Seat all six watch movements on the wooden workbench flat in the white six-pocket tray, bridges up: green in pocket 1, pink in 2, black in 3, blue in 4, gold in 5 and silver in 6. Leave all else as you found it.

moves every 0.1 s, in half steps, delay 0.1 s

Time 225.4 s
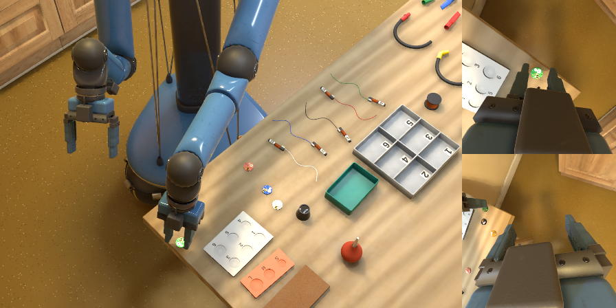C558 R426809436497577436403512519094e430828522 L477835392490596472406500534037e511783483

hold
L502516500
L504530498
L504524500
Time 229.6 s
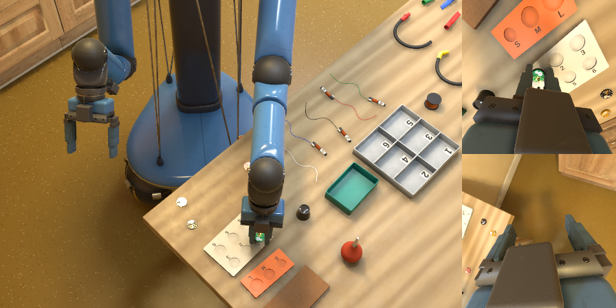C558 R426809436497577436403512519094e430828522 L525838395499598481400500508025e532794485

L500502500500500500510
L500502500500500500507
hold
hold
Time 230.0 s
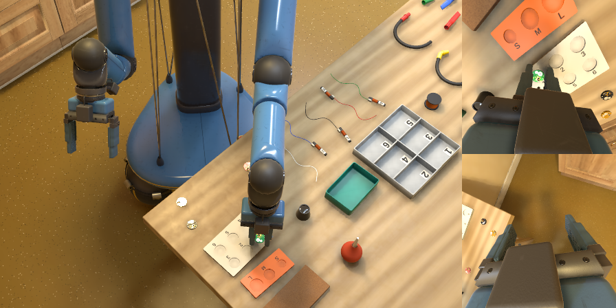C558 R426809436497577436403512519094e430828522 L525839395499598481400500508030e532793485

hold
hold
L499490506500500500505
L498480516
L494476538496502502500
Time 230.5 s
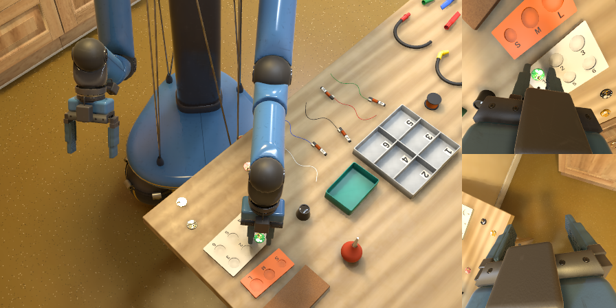C558 R426809436497577436403512519094e430828522 L525837396499598481400500508032e532794485

L492478561494504501500
L490484583494504501500
L488490595494504501500
L488496599494506501500
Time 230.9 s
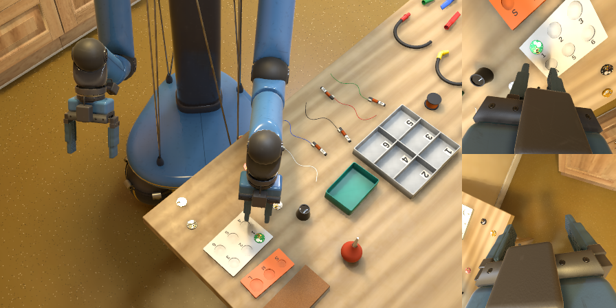C558 R426809436497577436403512519094e430828522 L523833410497597476401500510037e532805495

L486498599494506499500
L486500599494506499500
L486504599494506501500
L489508585494504501500
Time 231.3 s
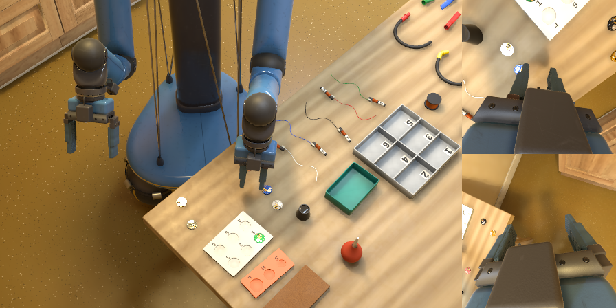C558 R426809436497577436403512519094e430828522 L521833432496595470401500515037e532819513

L491512569496502502500
L494516544498502500500
L496516522
L499510508
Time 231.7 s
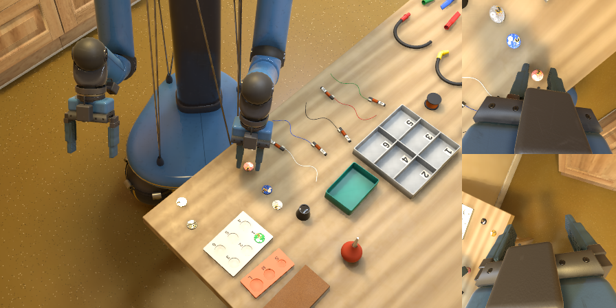C558 R426809436497577436403512519094e430828522 L519836445495594467401501517037e533826528

hold
hold
hold
L500510500
L502522502
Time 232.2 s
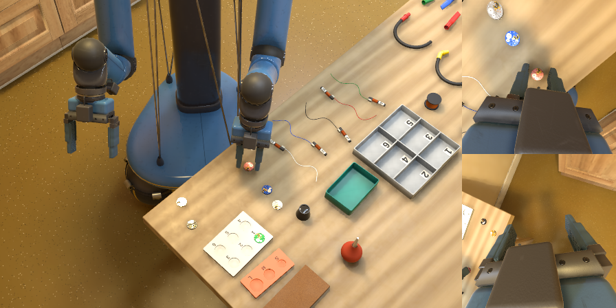C558 R426809436497577436403512519094e430828522 L519836445495594468401500517037e533826529

L502518502
L500510500
hold
L500500500
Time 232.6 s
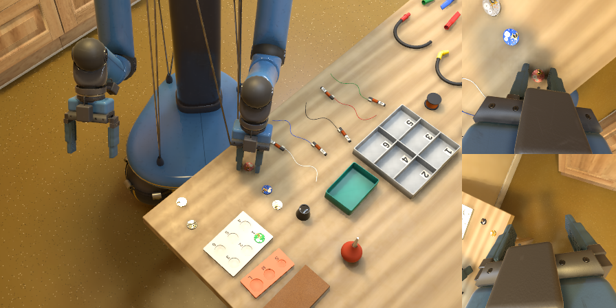C558 R426809436497577436403512519094e430828522 L519840446495595468401500517037e534827531

L500498500500500500485
hold
hold
hold
hold
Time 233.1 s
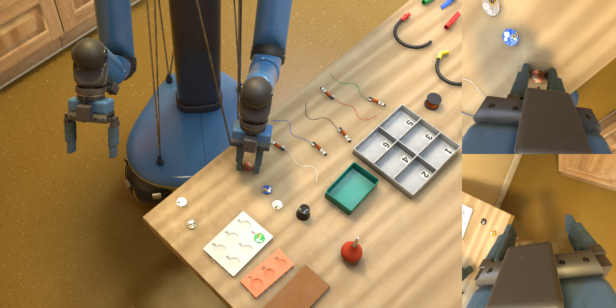C558 R426809436497577436403512519094e430828522 L519840445495595468401500517028e534827531

hold
hold
L500500500500500500495
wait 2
L500490498
L501480490
L499474468502498500500
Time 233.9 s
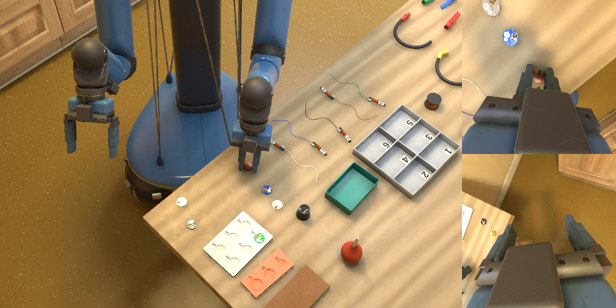C558 R426809436497577436403512519094e430828522 L519839445495595468401500517025e534827531

L498474443504498500500
L498480423504498500500
L499486413504498498500
L499490407504498498500
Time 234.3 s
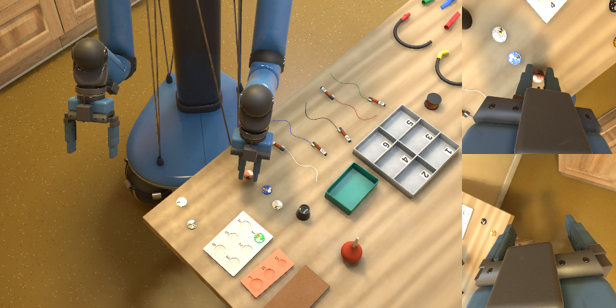C558 R426809436497577436403512519094e430828522 L519834434495595470401500516025e532822518

L499492407504498500500
L499496407504498500500
L497498407502498500500
L497500407502498498500
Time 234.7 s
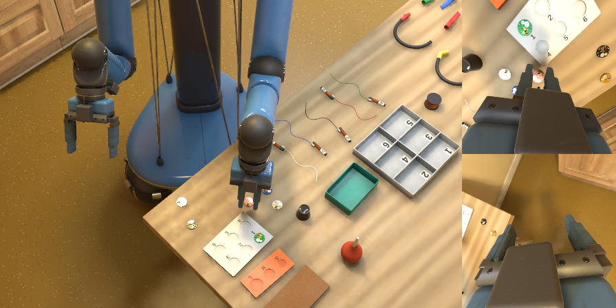C558 R426809436497577436403512519094e430828522 L519833413496597474401500514025e531810500

L497504409502498498500
L498510421502498500500
L498514436502498500500
L498514458
